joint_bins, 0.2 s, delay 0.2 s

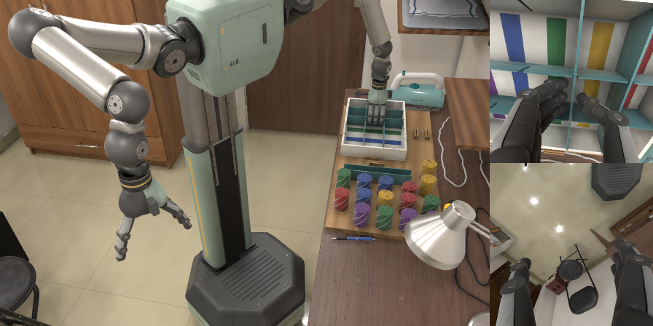R joints -12 119 3 105 -72 24 23, 420 -523 1188, 0 0 -100, 0 100 0, 126, tips 0 -75 145, 23 74 147, 0 74 147, -23 74 147. L joints 38 96 -110 91 -17 6 33, 157 638 824, 4 -3 -100, -59 81 -5, 14, tips 0 18 144, 23 -13 146, 0 -14 147, -23 -14 146. Torso joints 884. Base. Camera 1081 -757 1880, -63 47 -61, 64 76 -7

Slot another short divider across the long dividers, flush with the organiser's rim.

128 128 128 128 128 128 128 255 128 128 128 128 128 128 128 128 128 128 128 128 131 136 138 145 115 119 129 28 128 127 128 128 128 128 128 128 128 128 128 128 128 128 128 128
